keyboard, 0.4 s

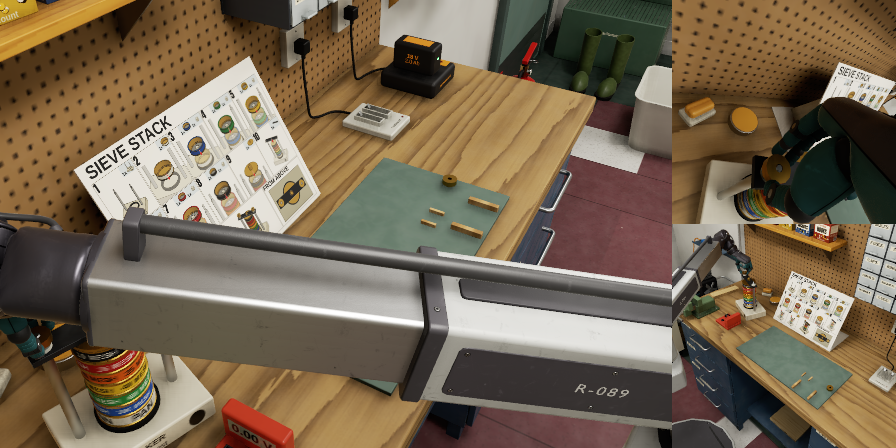R -330 555 475, 0 100 -2, -24 2 97, 23, tips 14 28 122, 23 66 123, 6 65 122, -8 28 68, -16 30 59. Base. Camera 794, 0 64 77, 100 0 0

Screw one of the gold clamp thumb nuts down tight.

> w1 e24 x1 thumb -1 -12 3 index 1 5 1 middle 0 4 1 ring 0 0 2 little -1 0 1
